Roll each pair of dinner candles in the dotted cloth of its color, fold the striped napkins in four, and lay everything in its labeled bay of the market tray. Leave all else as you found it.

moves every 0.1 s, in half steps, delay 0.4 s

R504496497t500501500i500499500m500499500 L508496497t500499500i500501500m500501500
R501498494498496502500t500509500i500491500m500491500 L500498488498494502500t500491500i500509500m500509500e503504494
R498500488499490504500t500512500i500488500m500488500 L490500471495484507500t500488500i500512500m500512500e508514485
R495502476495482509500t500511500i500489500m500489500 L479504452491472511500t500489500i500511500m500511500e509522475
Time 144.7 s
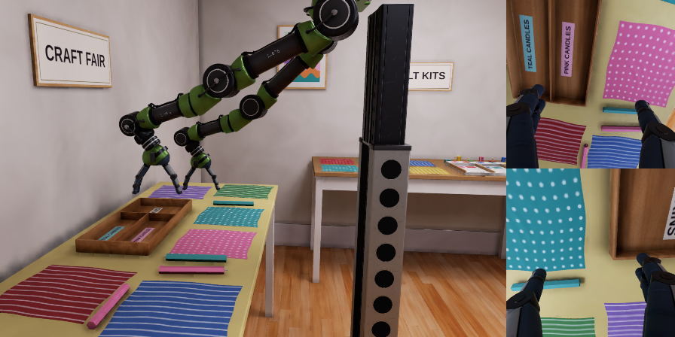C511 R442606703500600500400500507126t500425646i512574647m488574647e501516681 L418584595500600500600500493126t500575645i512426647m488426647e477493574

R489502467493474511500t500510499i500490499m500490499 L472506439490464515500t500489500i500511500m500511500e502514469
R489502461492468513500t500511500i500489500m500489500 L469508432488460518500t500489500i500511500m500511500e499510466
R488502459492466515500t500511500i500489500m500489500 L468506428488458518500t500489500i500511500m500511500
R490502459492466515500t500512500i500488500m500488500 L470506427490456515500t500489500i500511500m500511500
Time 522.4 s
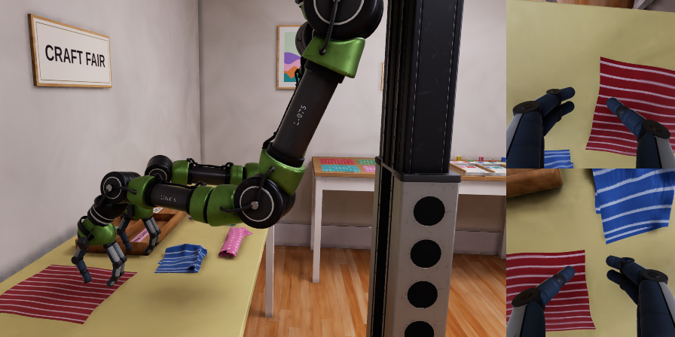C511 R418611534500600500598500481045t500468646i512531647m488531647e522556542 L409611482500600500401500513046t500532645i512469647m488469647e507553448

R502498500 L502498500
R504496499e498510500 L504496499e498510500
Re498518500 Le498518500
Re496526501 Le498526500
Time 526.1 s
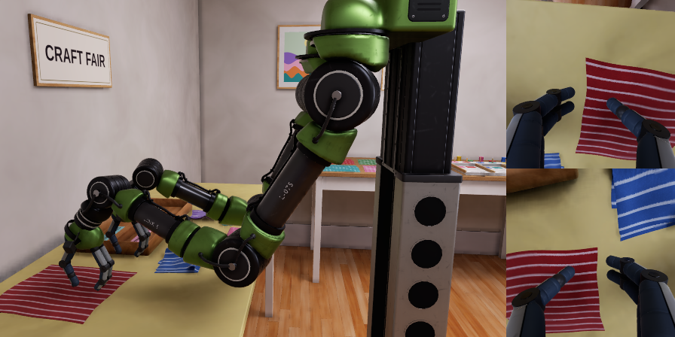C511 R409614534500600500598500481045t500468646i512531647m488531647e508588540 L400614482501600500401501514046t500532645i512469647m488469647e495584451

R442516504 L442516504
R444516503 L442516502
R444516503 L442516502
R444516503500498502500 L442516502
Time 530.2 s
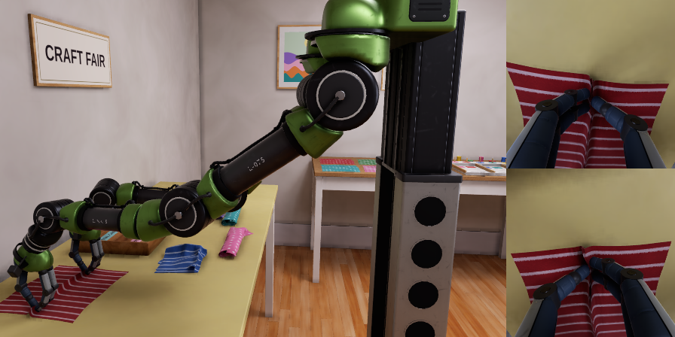C511 R379628535499600500598501482000t500491646i512506647m488509647e483572539 L369628484500600500401500515000t500509646i512491647m488493647e468560456

Lt500482491i500514493m500514493
hold
Li500514494
hold
hold
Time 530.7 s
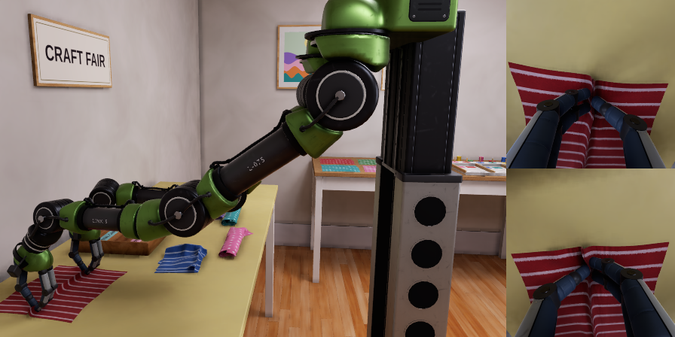C511 R378629536499600500598501482000t500491646i512506647m488508647e483572539 L369628484500600500401500515000t500509647i512491648m488494648e468560456

R504502501 L506504499
R504492501e496486501 L506494499e496484501
R504478501e496470501 L506480497e496470501
R504460499e496454499 L504460497e496452501
R504442499e496446499 L504442497e496444501
R506434499e496442499 L504432499e496442501
R504434499e494442499 L504434499e496442501
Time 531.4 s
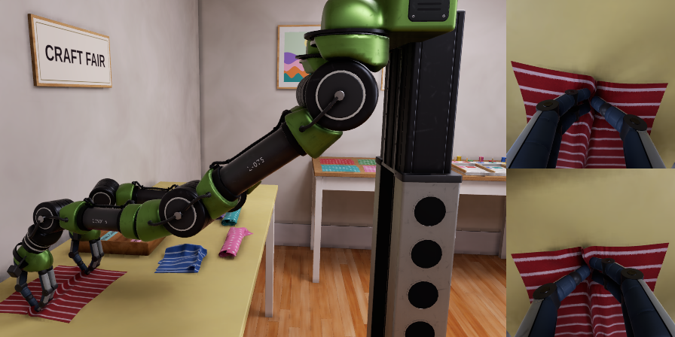C511 R379628536500600500598500482000t500491646i512506647m488508647e483570540 L369628484500600500401500515000t500508646i512491647m488494647e469559456

R502440500e494442499 L504440499e494442501
R500444500e492442499 L502446498e494442501
R502450500e494444499 L502450498e494442501
R502450500e494444501 L502450498e494442501
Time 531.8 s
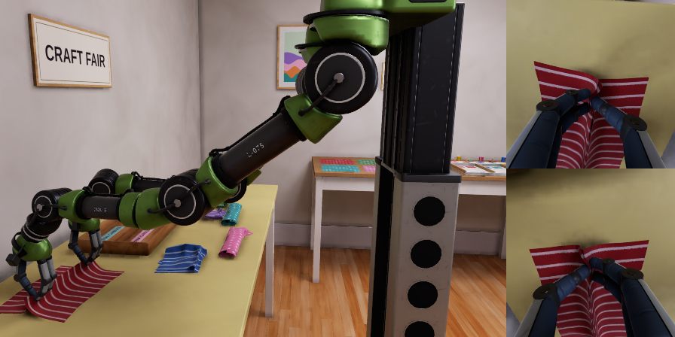C511 R379619536500600500598500482000t500491646i512506647m488508647e483562539 L369619484500600500401500515000t500508646i512491647m488494647e469551456

R504450499e494444501 L504448499e494442501
R504448501e494442501 L504448499e494440501
R504446501e494442501 L504444499e494440501
R502446502e494442499 L504446499e494440501
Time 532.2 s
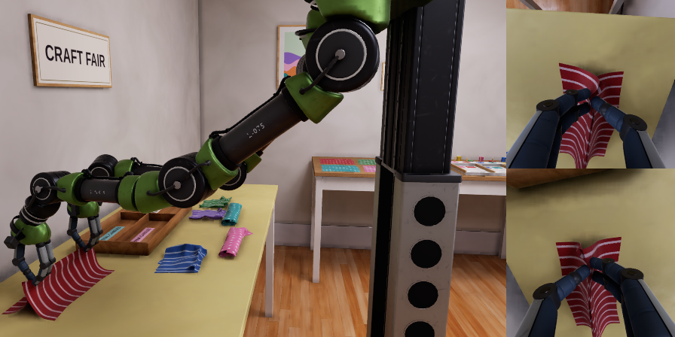C511 R379610536500600500598500482000t500491646i512506647m488508647e483555539 L369611484500600500401500515000t500508646i512491647m488494647e469544456

R502446500e492442499 L504446499e494440501
R502450500e492442499 L504450497e494440501
R502458500e494442499 L504458497e492438501
R502470500e494454499 L504470497e492448501
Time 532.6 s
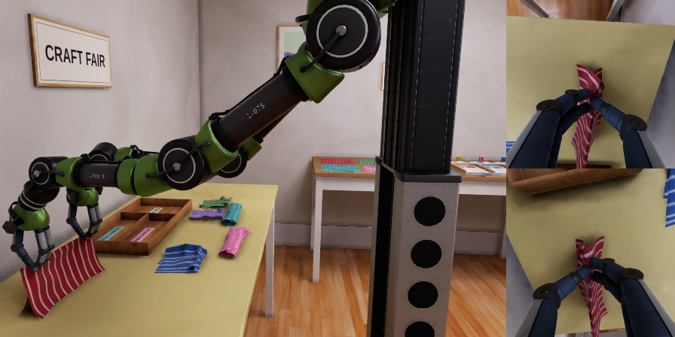C511 R379602536500600500598500482000t500491646i512506647m488508647e483546539 L369602484500600500401500515000t500508646i512491647m488494647e469535456

hold
hold
hold
hold
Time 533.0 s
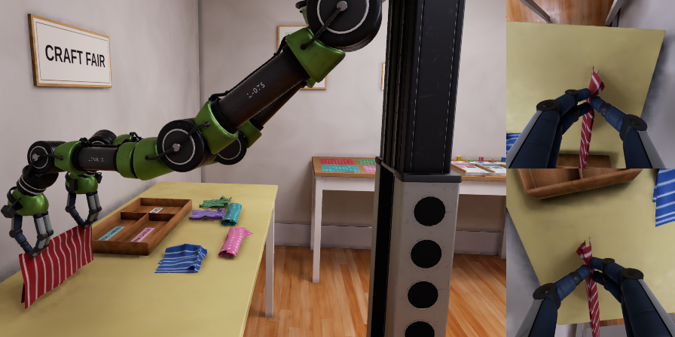C511 R379593536500600500598500482000t500491646i512506647m488508647e483537539 L369593484500600500401500515000t500508646i512491647m488494647e469526456

hold
hold
hold
R514498496 L514498496
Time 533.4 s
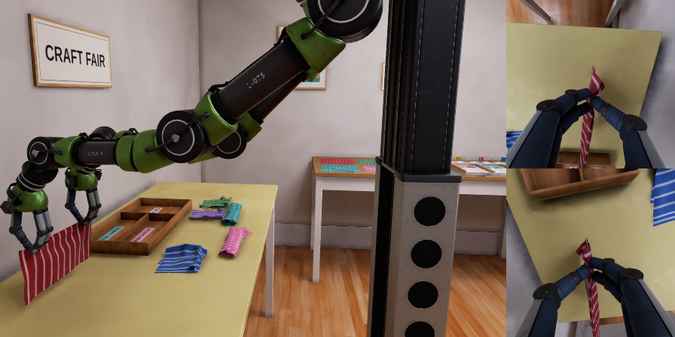C511 R379592536500600500598500482000t500491646i512506647m488508647e483534539 L369592484500600500401500515000t500508646i512491647m488494647e469523456

R525500493 L525500493
R543504488 L541504487
R554506485 L554506483
R560506482 L562506480
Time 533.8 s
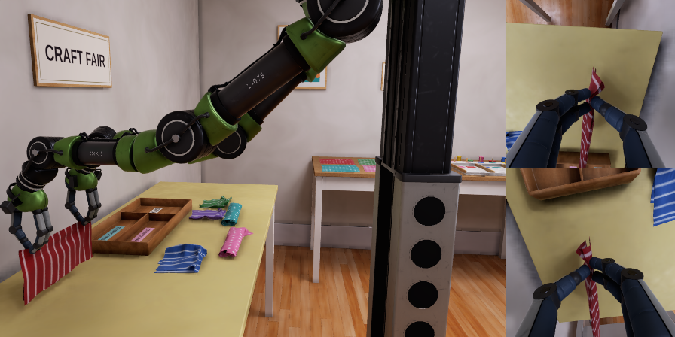C511 R379591536500600500598500482000t500491646i512506647m488508647e483534539 L369592484500600500401500515000t500508646i512491647m488494647e469523456

R562506480 L564506480
R562506480 L562506480
R562508480 L562508482500498500500
R562508482 L562508482
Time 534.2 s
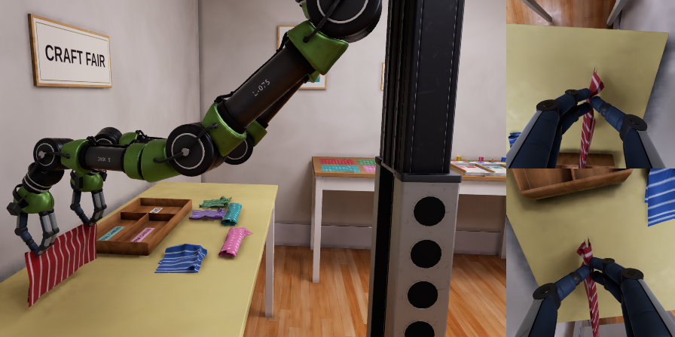C511 R384592534500600500598500482000t500491646i512506647m488508647e489539539 L374592482500600500401500515000t500508646i512491647m488494647e475530454

R562510482502500498500 L562508482
R560510482 L562510482
R560512482 L562512482
R560516484501500504500 L560516484501500504500
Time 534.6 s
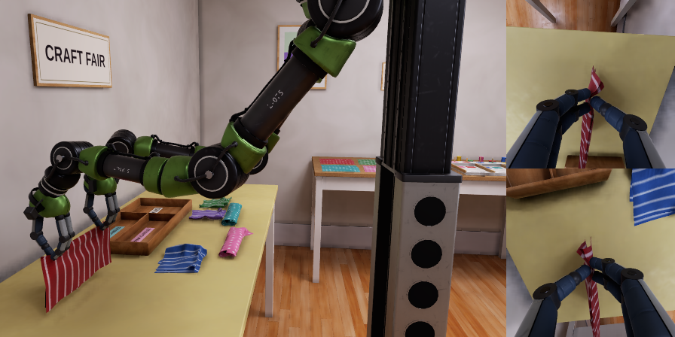C511 R396594530499600500598501482000t500491645i512506647m488508647e501547538 L386594478500600500401500515000t500508646i512491647m488494647e488542450

R561520486501500508500 L558520484501500508500
R561526486502500514500 L559526486502500514500
R559530486502500518500 L559530488502500518500
R557534488505500520500 L557534488503500520500
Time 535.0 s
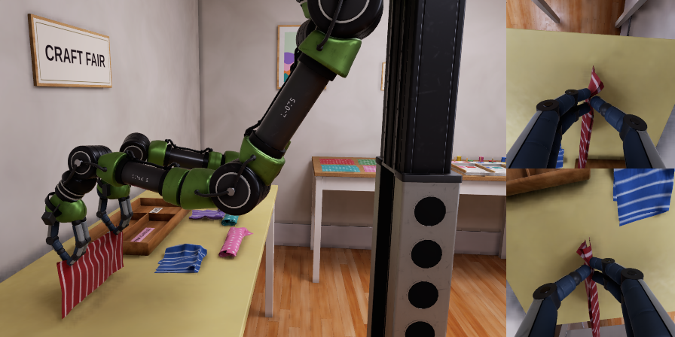C511 R405596527500600501598500482000t500491645i512506647m488508647e507550538 L395596476500600500401500514000t500508646i512491647m488494647e496547448

R555536491505500522500 L555536489505500522500
R553538491505500520500 L553538489505500522500
R551540491503500520500 L551540491505500520500
R549542492502500518500 L549542492502500518500
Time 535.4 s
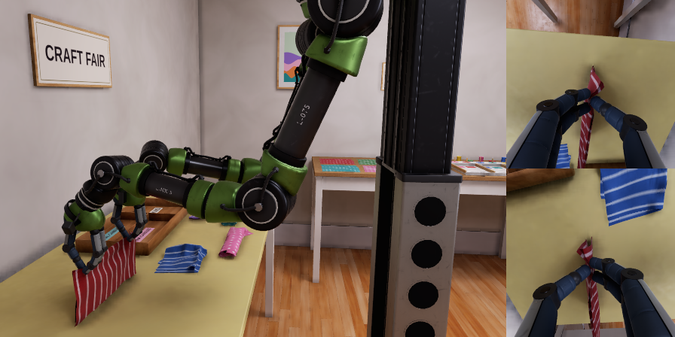C511 R416601525491600502598509482000t500491645i512506647m488508647e524556539 L406601473491600502401491514000t500508646i512491647m488494647e513555443

R549544492502500518500 L549542492502500516500
R549544492502500518500 L549542492502500518500
R549542490502500518500 L549542492504500518500
R549542492504500518500 L549544492504500518500
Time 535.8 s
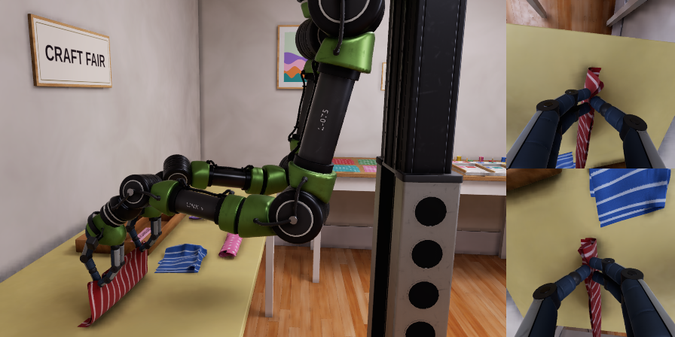C511 R425607523479598504596521482000t500491645i512506647m488508647e538559542 L415608471479598504403479514000t500508646i512492647m488494647e527558439

R549542492504500516500 L549542492502500518500
R551540491504500516500 L551542489502500516500
R551538491502500516500 L551538491502500516500
R549532492502500514500 L549532492504502514500
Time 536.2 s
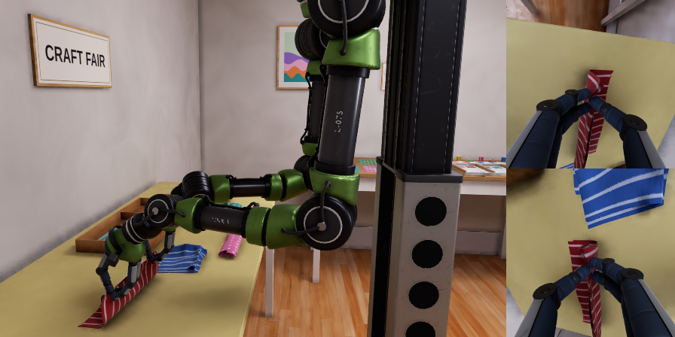C511 R432614522471595506594530482000t500491645i512506647m488508647e546559544 L422614470470595505406470513000t500508646i512492647m488494647e536559436

R545528492502500512500 L546526494504502512500
R535518493501500508500 L535518493501500508500
R524512497501500506500 L526512497501500506500
R512506498 L512506498
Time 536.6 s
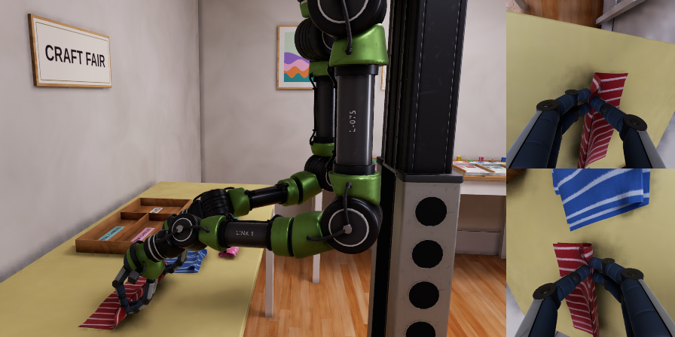C511 R440621520461592508590539483000t500491645i512506647m488508647e554559548 L430622468461592507409460513000t500508646i512492647m488494647e547559432

L506504499
hold
hold
R502498500
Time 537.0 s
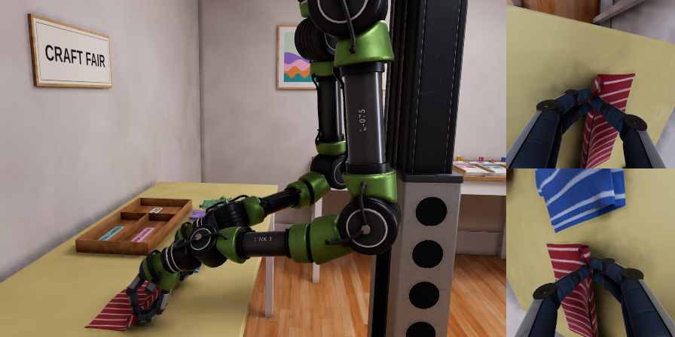C511 R446625519456589509588545483000t500491645i512506647m488508647e559558551 L437625467456589508412455513000t500508646i512492647m488494647e553558429

Rt500514493m500488495 Lt500483492m500513494
Rt500506496i500497497m500496497 L504496499t500494496i500503497m500502497
R504496499t500489500i500513500m500512500 Lt500515500i500484500m500482500
R506496499t500478500i500523500m500522500 L506496499t500530500i500476500m500471500
R508494499t500476501i500524501m500524501 L506494499i500473500m500473500
R510492499t500484500i500516500m500516500 L510492499t500521499i500480499m500479499
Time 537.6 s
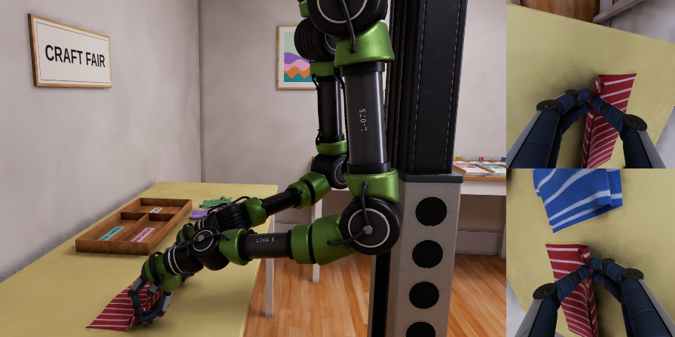C511 R447626519456589509588545483000t500491645i512506647m488508647e559558552 L437626467455589508412455513000t500508646i512492647m488494648e553558429

R514488498t500494500m500507500 L514488498t500509499
R516486498 L516486498
R518486496 L518486496m500498500
R518486496 L518486496i500499500
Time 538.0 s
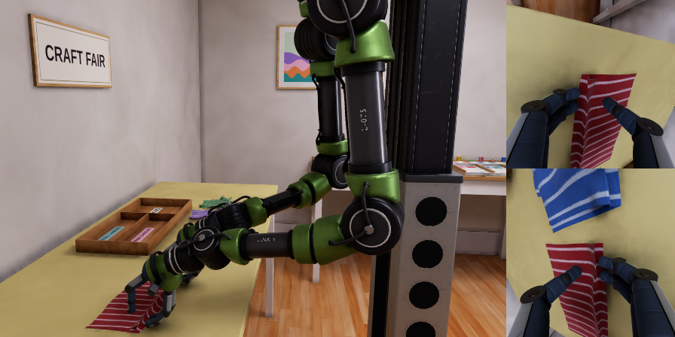C511 R447625519456589509588545483033t500474646i512524647m488524647e559558552 L438625467455589508412455513042t500531647i512473647m488471648e554558429

R518486498 L518486496
R516484498 L516484498
R516482498 L516484498
R514482496 L514482498
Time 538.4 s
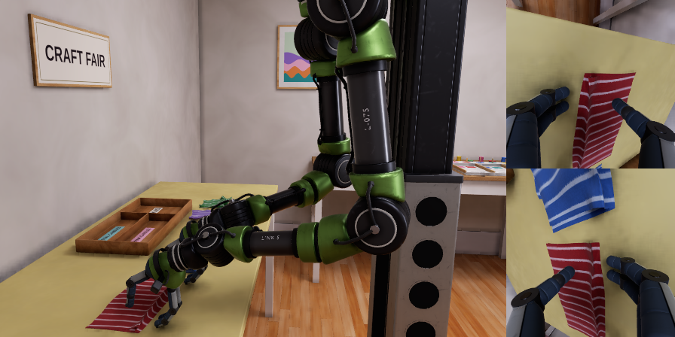C511 R450623518456589509588545483046t500468645i512531646m488531647e561557554 L440623467455589508412455513062t500540645i512461646m488461647e557557427

R512482498 L512480498
R508480499 L510480499
R508480499 L508480499
R506478499 L506480499
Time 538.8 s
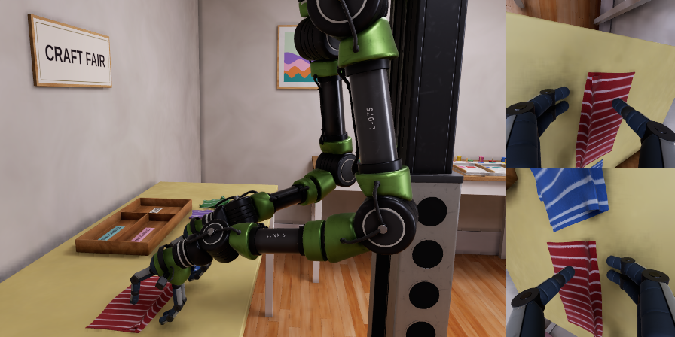C511 R452621518456589509588545483046t500468645i512531646m488531647e563557555 L443621466455589508412455513062t500540645i512461646m488461647e559557426

R506480499 L504478499
R504480499 L504480499
R504484499 L504482499
R504486499 L504486499
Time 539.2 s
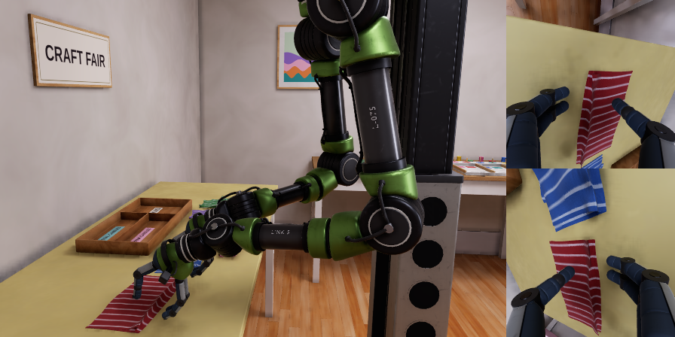C511 R454617518456589509588545483046t500468645i512531646m488531647e564557556 L444618466455589508412455513062t500540645i512461646m488461647e561556425

hold
R502494500 L502494500
hold
L502498500
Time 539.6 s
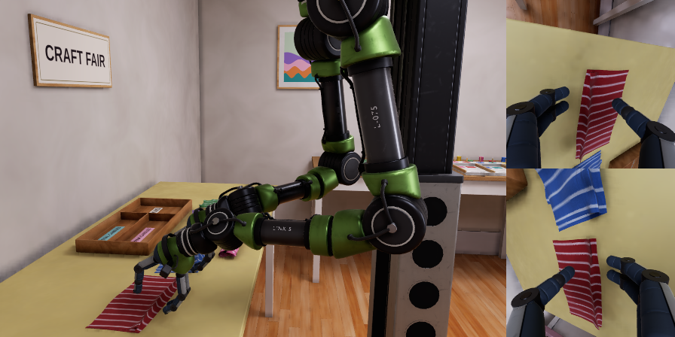C511 R455614518456589509588545483046t500468645i512531646m488531647e565556557 L445614466455589508412455513062t500540645i512461646m488461647e562556424

hold
hold
R501498506498506498500t500498500i500502500m500502500 L499500504502492498500
R498496514495512495500 L495500509503484494500
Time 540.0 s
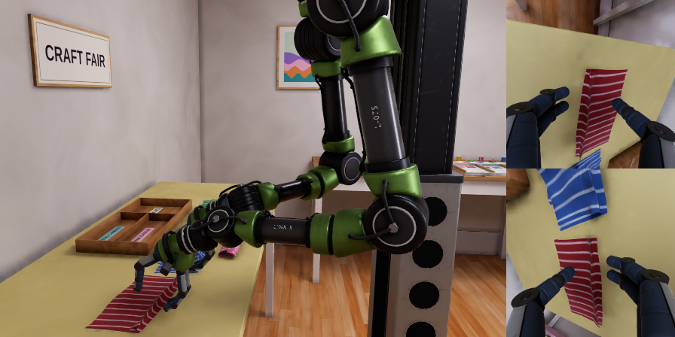C511 R455613517456589509588545483046t500468645i512531646m488531647e565556557 L445613466455589508412455513062t500540645i512461646m488461647e563556424

R495494527491522491500 L490500515507474489500
R493494535487528490500 L486500520508468487500
R491492541484532488500 L485500522508462485500
R492492543484534486500 L483500524508460485500
R492492543486536486500 L485498524510458483500
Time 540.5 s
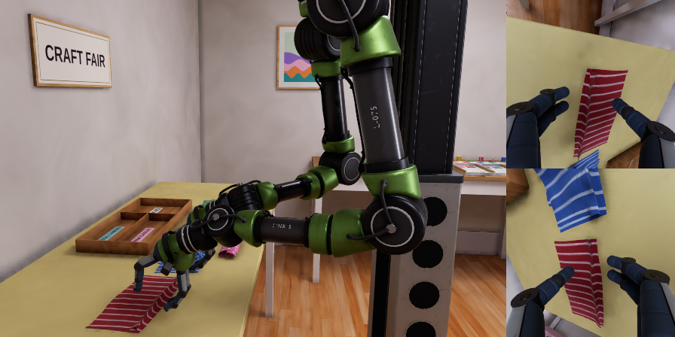C511 R455613519458590509588543479048t500467645i512532646m488532647e565557556 L445613467457590507410457507062t500540645i512461646m488461647e560556425

R494494543486536486500 L485498524510460483500
R492492543486536488500 L485500524510460483500
R494494543486534488500 L485502524508460483500
R494494543484534488500 L485502524508460483500
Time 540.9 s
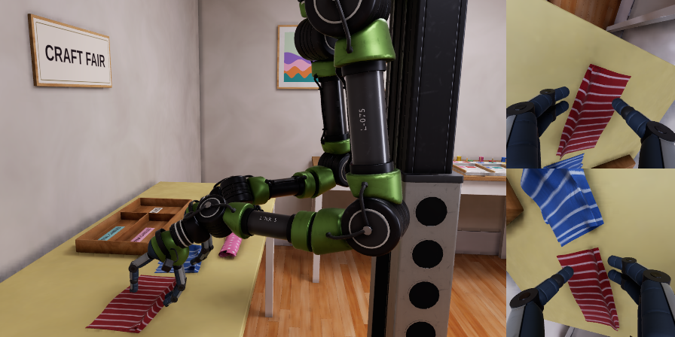C511 R453612526466594508585534459049t500466645i512533646m488533647e563557553 L442614470464593503408465485062t500540645i512461646m488461647e550558428

R494494543484534486500 L485502526510460483500
R494496545486536488500 L485502526510458485500
R492496545491538489500 L486504528508458485500
R492498547492538489500 L486506528504458487500
